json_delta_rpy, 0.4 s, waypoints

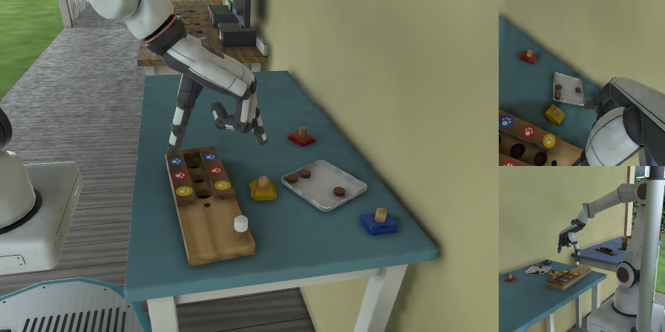R 512 -79 160, 0 0 -100, 100 0 0, 97, tips 21 -16 175, 22 143 178, 9 62 106, -14 57 94, -31 56 85. Base. Camera 445 -684 489, 16 83 -54, 98 -18 3

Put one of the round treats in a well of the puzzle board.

{"arm": {"position": {"x": 0.4, "y": 0.2, "z": -13.4}, "thumb": {"thumb_x": -0.2, "thumb_y": 0.3, "thumb_z": 0.1}, "index": {"index_x": -0.1, "index_y": 5.1, "index_z": -1.9}, "middle": {"middle_x": 0.0, "middle_y": 0.0, "middle_z": -0.1}, "ring": {"ring_x": -0.2, "ring_y": 0.1, "ring_z": 0.3}, "little": {"little_x": 0.3, "little_y": 0.1, "little_z": 0.1}}, "base": {"forward": -0.1, "left": -0.2, "turn_left": 0.0}}
